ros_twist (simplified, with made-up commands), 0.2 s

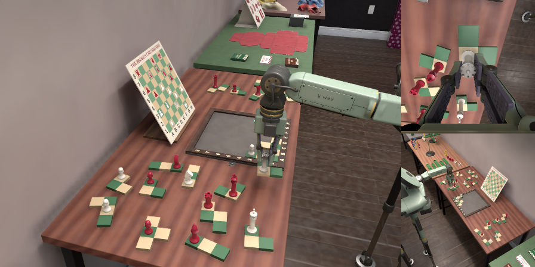R 681 316 128, 1 0 -100, -100 -7 -1, 19. Base. Camera 682 1183 731, 19 -83 -53, -97 -23 1

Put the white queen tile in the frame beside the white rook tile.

twist: {linear: {x: 0.007, y: -0.234, z: 0.096}, angular: {x: 0.02, y: 0.02, z: -1.27}}
gripper: {position: 0.000}
cmd_vel: {linear: {x: 0.000, y: 0.000}, angular: {z: 0.00}}
